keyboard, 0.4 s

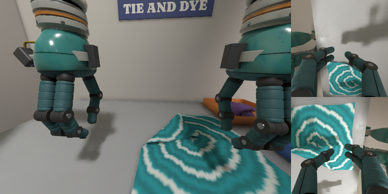R 155 103 141, 0 100 1, -9 1 -100, 26, tips 0 -22 145, 12 21 147, -12 21 146. L -116 102 163, 0 100 -1, 9 1 100, 26, tips 0 22 146, 12 -21 147, -12 -21 146. Base. Head 6 17. Camera 206, 0 29 96, 100 0 0

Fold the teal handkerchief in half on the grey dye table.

B -20 -61 0.0
